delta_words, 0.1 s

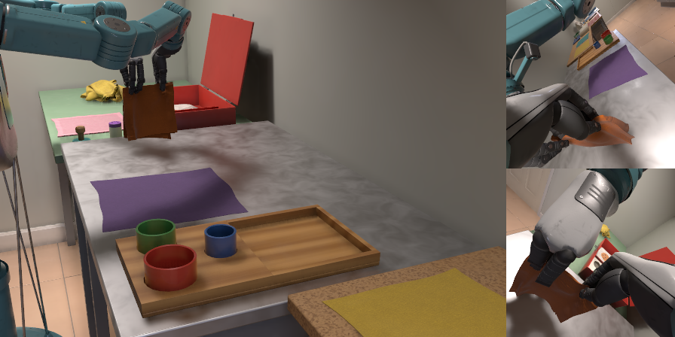R -258 319 1592, 0 100 0, -40 0 92, 0, tips 18 39 124, 22 52 126, 8 48 124. L -334 318 1542, 1 100 0, -69 0 72, 0, tips 15 -38 124, 22 -52 126, 6 -53 125. Base. Camera 498, 0 34 94, 100 0 0

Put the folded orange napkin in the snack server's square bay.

R right 1 near 1 tipaway 0t501533484i496475487m498491495 L right 1 near 1 tipaway 0 open 1t504468485i497522489m499510495 B503483496
